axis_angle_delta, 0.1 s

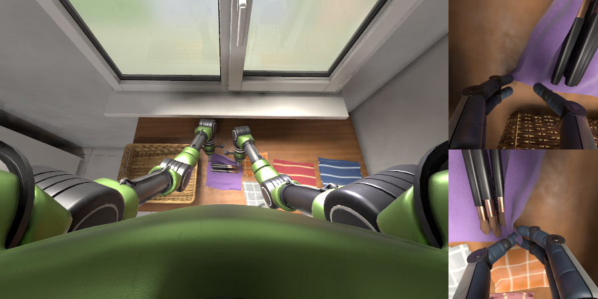R 402 -85 44, 5 0 -100, 100 0 5, 0, tips 0 -13 143, 12 -1 145, -12 -2 144. L 439 83 38, 2 0 -100, -100 0 -2, 32, tips 0 25 145, 12 -24 147, -12 -24 147. Base. Head 0 69. Camera 90 0 1016, 36 0 -93, 0 -100 0

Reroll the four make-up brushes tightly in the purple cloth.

right position: -0.1 0.0 0.0; rotation: 0.04 0.95 0.30 0.1; thumb: 0.0 1.6 -0.7; index: 0.0 -1.3 -0.7; middle: 0.0 -1.1 -0.7
left position: 0.0 -0.1 -0.7; gripper: 3.2; thumb: 0.0 0.0 0.0; index: 0.0 0.0 0.0; middle: 0.0 0.0 0.0
base: 0.0 0.0 0.0
